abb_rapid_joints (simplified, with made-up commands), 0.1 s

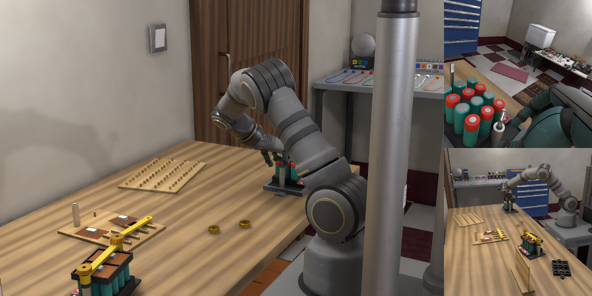R joints 6 35 -34 91 -31 68 150, 367 -360 83, 13 -46 -88, -95 -31 3, 13, tips 13 22 105, 13 57 106, 6 38 56. Torso joints 461. Base. Camera -256 895 573, 51 -81 -30, -85 -53 -3
MoveAbsJ [5.8,34.5,-33.5,90.7,-30.5,67.6,149.8], v10, fine, tool0;
g_MoveTo 12.7;
Set_thumb [13.1,22.0,105.0];
Set_index [13.0,56.7,105.8];
Set_middle [5.5,38.0,55.8];
Set_torso [461.0];
Set_base [0.0,0.0,0.0];

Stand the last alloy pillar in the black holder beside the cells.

MoveAbsJ [1.2,29.4,-29.9,92.9,-31.7,68.3,141.6], v300, fine, tool0;
g_MoveTo 12.2;
Set_thumb [12.4,22.7,104.0];
Set_index [12.6,56.5,105.0];
Set_middle [5.5,37.0,61.9];
